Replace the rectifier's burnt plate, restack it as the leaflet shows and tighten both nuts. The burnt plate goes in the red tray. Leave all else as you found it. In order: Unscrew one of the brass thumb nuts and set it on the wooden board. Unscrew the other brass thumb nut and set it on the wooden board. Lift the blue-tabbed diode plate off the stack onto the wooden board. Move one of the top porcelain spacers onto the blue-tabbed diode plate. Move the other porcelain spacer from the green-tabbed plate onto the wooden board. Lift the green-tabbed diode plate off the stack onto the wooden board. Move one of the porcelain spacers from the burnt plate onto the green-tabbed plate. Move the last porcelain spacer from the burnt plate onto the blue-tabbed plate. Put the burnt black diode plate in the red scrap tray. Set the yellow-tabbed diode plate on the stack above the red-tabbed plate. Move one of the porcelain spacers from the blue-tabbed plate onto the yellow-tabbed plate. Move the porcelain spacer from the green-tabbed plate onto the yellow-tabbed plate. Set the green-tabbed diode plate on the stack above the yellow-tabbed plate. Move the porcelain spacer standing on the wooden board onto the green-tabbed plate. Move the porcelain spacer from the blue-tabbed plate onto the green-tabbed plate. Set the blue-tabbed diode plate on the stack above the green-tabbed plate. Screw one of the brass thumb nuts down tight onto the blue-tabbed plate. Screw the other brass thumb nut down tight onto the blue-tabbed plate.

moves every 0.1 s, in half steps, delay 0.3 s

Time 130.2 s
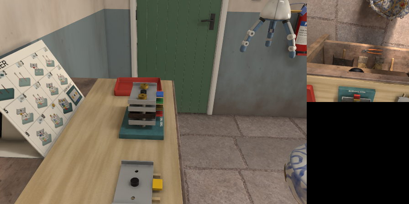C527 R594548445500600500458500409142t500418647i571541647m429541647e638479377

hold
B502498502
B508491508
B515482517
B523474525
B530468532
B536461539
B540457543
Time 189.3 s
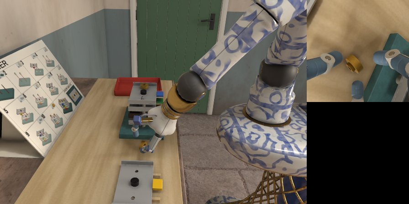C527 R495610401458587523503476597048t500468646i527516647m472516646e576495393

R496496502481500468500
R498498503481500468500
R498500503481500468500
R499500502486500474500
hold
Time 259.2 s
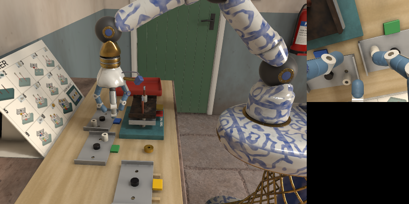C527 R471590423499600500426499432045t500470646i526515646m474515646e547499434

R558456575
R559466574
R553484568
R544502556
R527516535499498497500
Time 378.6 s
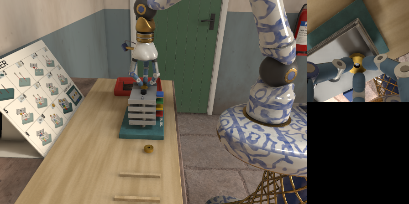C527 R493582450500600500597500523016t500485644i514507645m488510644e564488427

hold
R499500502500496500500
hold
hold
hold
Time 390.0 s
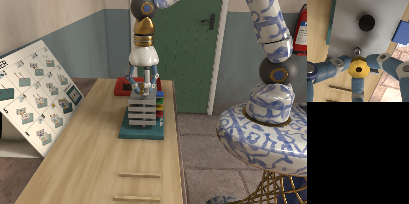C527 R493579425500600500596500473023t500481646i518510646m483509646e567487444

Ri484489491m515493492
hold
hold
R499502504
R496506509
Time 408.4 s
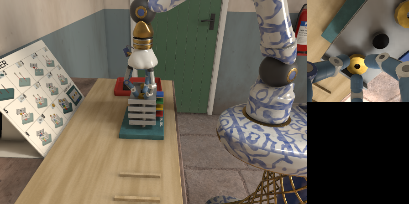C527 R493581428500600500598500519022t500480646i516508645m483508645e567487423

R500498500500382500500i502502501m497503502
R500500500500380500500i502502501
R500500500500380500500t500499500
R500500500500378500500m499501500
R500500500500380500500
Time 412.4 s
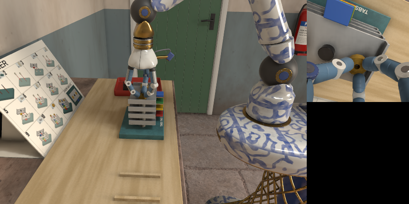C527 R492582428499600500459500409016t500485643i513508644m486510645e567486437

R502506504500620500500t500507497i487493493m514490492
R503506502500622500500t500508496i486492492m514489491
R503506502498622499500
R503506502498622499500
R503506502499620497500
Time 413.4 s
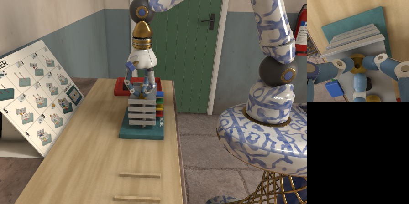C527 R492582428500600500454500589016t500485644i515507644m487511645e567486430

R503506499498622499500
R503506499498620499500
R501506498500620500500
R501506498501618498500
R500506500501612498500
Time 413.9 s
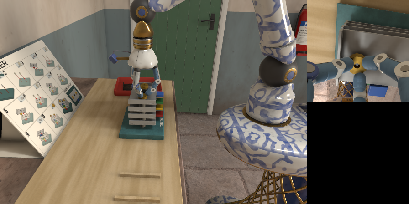C527 R493582428500600499560501580016t500485644i514507644m487510645e567487426

R500506500501570498500
R500506500500526500500
hold
hold
R500498500t500507497i488494494m512491493
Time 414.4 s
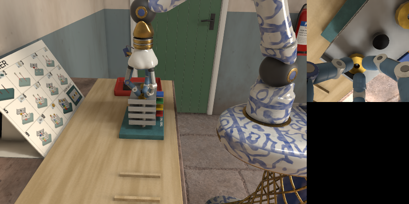C527 R493582428500600500599500516016t500485644i514507644m487510645e567487423

R500492500501490498500t500501500i495498498m505495497
R500492500500450500500t500494502i503503501m496500501
R500492500500406500500t500492502i507505502m493503502
R500496500500384500500i508505502m492504502
R497500501500380500500i505503501m495503501
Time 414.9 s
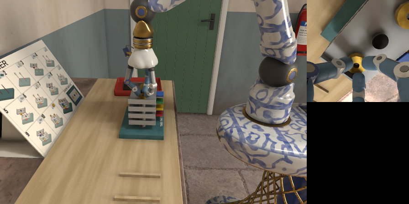C527 R493582428500600500597500524016t500484644i514507645m486509645e567487423

R500500500500380500500
R500500500500380500500
R500500500500378500500
R500500500500380500500
R500500500500380500500
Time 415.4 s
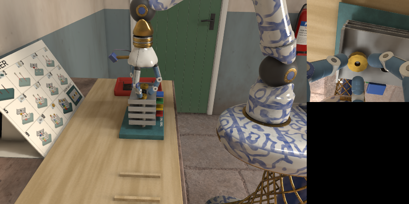C527 R493581428500600500515500599032t500476646i521512646m479512647e568486428

R502500501500380500500
R500500500500380500500
R500498500500382500500
R499498502500378500500
R499500502500380500500
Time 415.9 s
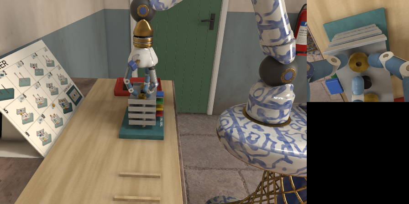C527 R493581428500600500418500557032t500476646i521512646m479512647e568486431

R500500500502380501500
R500500500502380501500
R500500500500380500500
R500500500501380498500
R500500500501380498500
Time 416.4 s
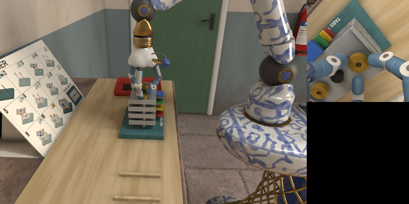C527 R493581428499600500413499450032t500476646i521512646m479512647e568486435

R500500500500378500500
R500500500500378500500
R500498500500380500500
R500498500500382500500
R500500500500380500500
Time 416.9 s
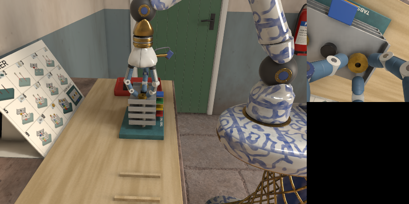C527 R493581428500600500508500400032t500476646i521512646m479512647e567486439

R502502501500380500500
R500500500500390500500e501500506
R500500500502430501500
R501498498500474500500
R502500501500496500500
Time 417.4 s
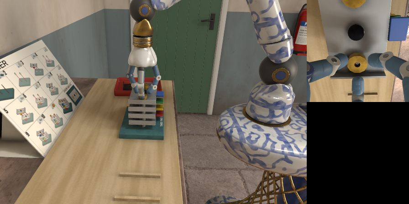C527 R493581428500600500592499461032t500476646i521512646m479512647e566487442

hold
Rt500502500i498499500m502499500
R500506500t500505500i494496500m504497500
R500512500500508500500i492495500
R500510500500550500500t500505500i496498500m504497500
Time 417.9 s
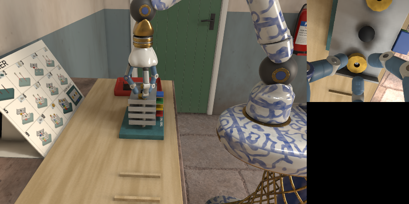C527 R493581428500600500596500472031t500477646i520512646m479512647e567487442

R500504500500594500500t500501500i499500500m501500500
R499504497500618500500t500506497i493497496m507495496
R500504500500622500500
R500504500499620502500t500505498m506494497
R500504500500622500500
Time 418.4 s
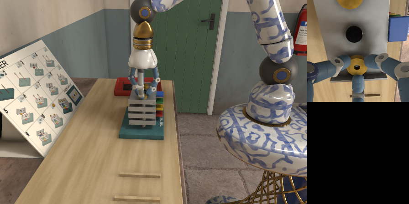C527 R493582428500600500565500424023t500480647i517509646m483511647e566487440

R500502500498622499500
R499502502498622499500
R499504502500620500500
R499504502500622500500
R501502503500622500500
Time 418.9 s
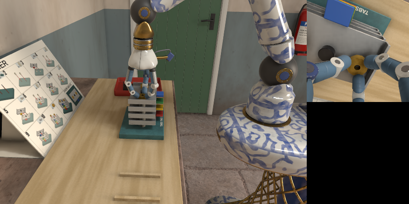C527 R493582428500600500460499408022t500481646i516509646m483511646e567486436

R501504503500620500500
R501504503500620500500m505493497
R501502503498622499500
R502504504498622499500
R503504502500624500500
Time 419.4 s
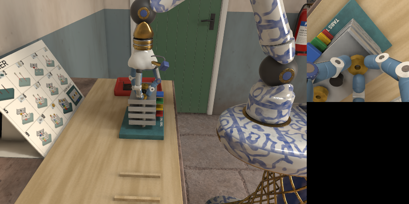C527 R492582428499600500400499496022t500481646i516509646m484511646e567486432

R502504501501624498500i493498498m502493498
R502504501500622500500
R502506501500622500500
R503506499498622499500i494498498m504497498
R502508501498622499500
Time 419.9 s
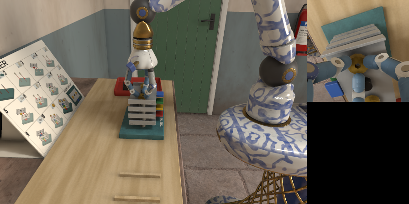C527 R492582428500600500453500588019t500482646i515507645m486509645e567486429

R502508501501622498500t500503499i491499497m506498498
R502508501501622498500t500503499i490500497m506496498
R502508501500624500500i488500496m507494497
R502508501500624500500t500504498i486501495m507493496
R502508501500612500500t500505498i485501495m508492495
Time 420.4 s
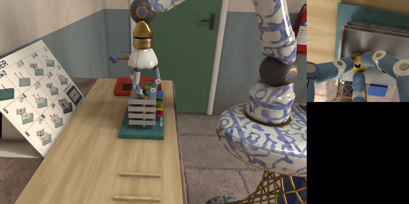C527 R493582428500600500558500581016t500486644i518502645m487510645e567487425

R501508503501572498500t500506497i483501494m509490494
R501508503501528498500
Rt500508496i481502493m509487493
R500500500500498500500t500509496i480502492m510486492
Ri479501492m511485492
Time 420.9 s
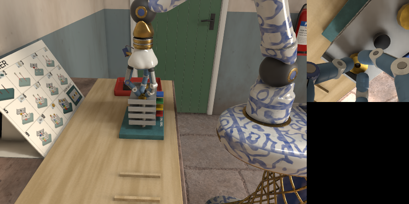C527 R492582428500600500598500518018t500485644i519498645m490514645e567487421

Rt500510495i479500490m512485491
Rt500511495i478500490m514484490
Rt500512494i477499489m515483489
R500498500t500511494i480496489m515487490
R501496503t500504498i487500494m507492495
R501492503501482498500t500494501i499506499m496498500
R501492503501440498500t500489502i506510501m490502501
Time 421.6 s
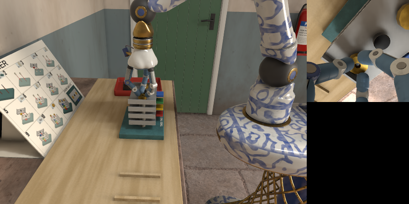C527 R492582428500600500598500519018t500486644i518498645m490514645e567487422

R502494501500402500500t500488503i508511503m490502502
R500500500500386500500t500493502i505511503m491500502
R500500500500386500500t500498500i501507501
R500500500500386500500m498498500
R502500501500386500500
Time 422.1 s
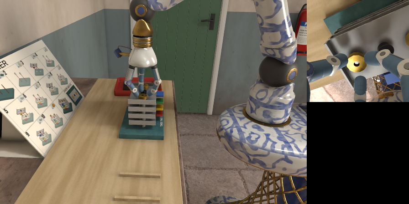C527 R493581428500600500569500573034t500474647i523509647m480515647e567487424

R500500500500386500500
R500500500500386500500
R500500500500386500500
R500500500500384500500
R500498500500386500500
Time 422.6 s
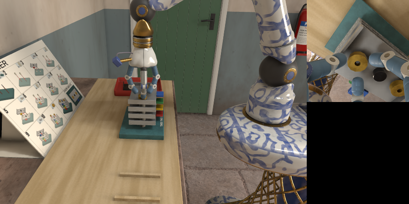C527 R493581428500600500469500595035t500474646i522513646m478513647e567486428

R500502500500404500500
R499508502500446500500
R499512502
R500512500
R501508498
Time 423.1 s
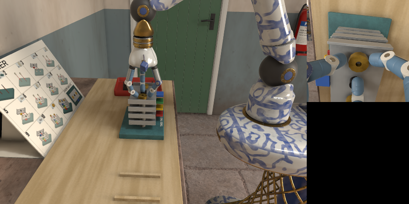C527 R492582428500600500407500538035t500474646i522513646m478513647e567486431

hold
hold
hold
R502502501t500504500i496498500m504498500
hold
R500502500t500504500i496498500m504498500
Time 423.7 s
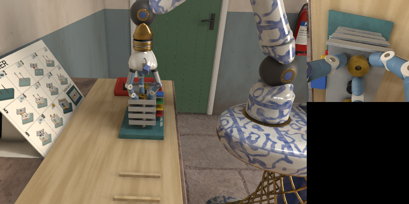C527 R492583428500600500407500537035t500474646i522513646m478513647e567486431

Rt500504500i498499500m504497500
Rt500504500i501500500m504497500
Rt500502500i501500500m500500499
Rt500508496i487492494m512494494
R500502500500502500500t500515492i478487488m521488487
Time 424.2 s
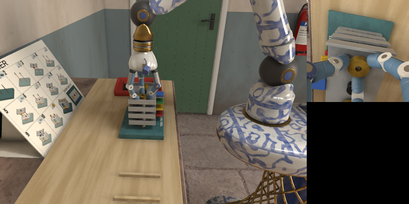C527 R493584428500600500407500537027t500480647i520512647m482510647e566487431

R500500500500520500500i480488489m520489489
R500498500500540500500t500516492i478487487m522488487
R500500500500550500500i478488487
R498500499500552500500t500517492i475489486m521486487
R498498499500552500500t500519490i470490483m521483485
R497498498500550500500t500522488i466490480m522480482
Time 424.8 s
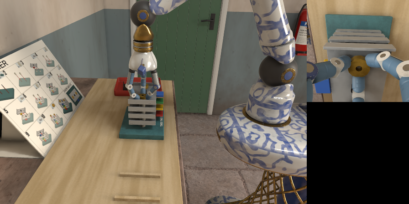C527 R493584428500600500419500558022t500481646i520507646m486511645e566487430

R497498498499540502500t500523486i464491478m521479481
R500500500500494500500t500523487m521478481
Ri463493478m521477481
hold
hold
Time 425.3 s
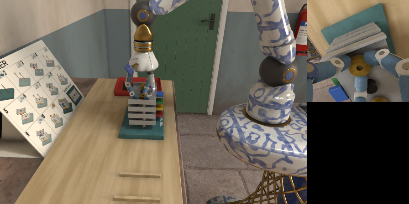C527 R493584428500600500438500579022t500482645i521506646m488512645e567487429

hold
Rt500518490i469491483m520483485
R499498502t500507497i488497496m507493496
Rt500499500i500501500m500501500
R500494500t500499500i501501500m499501500
R500478500t500499500m499501500
R504456501t500499499i501501499m498500499
R527436504t500496500i503503500m495502500
R553426504t500489500i507508500m488505500
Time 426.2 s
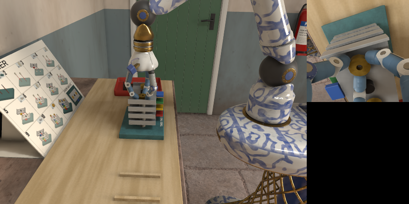C527 R493583428500600500435500576027t500479646i523507647m485512646e567486430

R576430506500500500500t500484501i511511500m484508501
R585442507t500481501i514512500m482509501
R570458504t500481501i515511500m482509501
R547476503t500481500i516510500m482509500
R521490502t500482500i516510500m482509500
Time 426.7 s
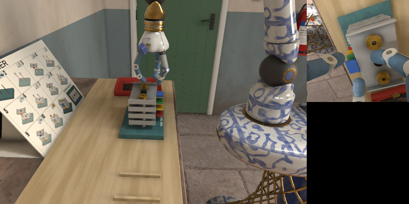C527 R505566429499600500436500576051t500466646i531516646m473517646e586480434

Rt500482500i516510500m483509500
Rt500482500i516510500m483509500
Rt500483500i516510500m484509500
Rt500488500i514508499m485509499
Rt500490499
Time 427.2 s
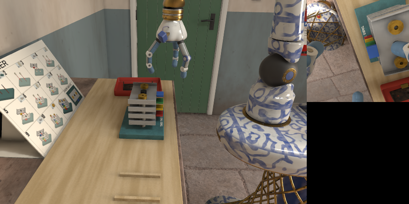C527 R514562430500600500435500576110t500436647i555531647m446531647e593479435

Ri504502500m496503500
hold
hold
hold
hold
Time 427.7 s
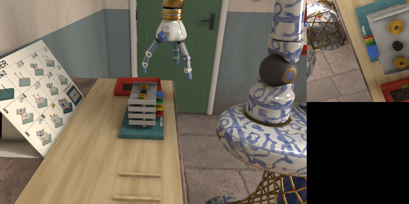C527 R514562430500600500435500576142t500418646i572541646m428541646e592479435

hold
hold
hold
hold
hold
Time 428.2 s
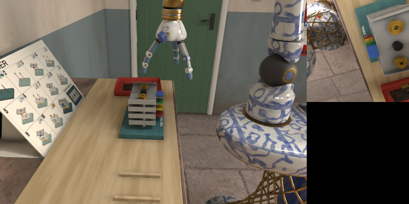C527 R514562430500600500435500576142t500417646i571541647m429541647e592479435

hold
hold
hold
hold
hold
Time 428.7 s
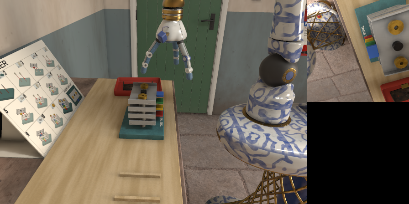C527 R514562430500600500435500576142t500417646i571541647m429541647e592479435

done
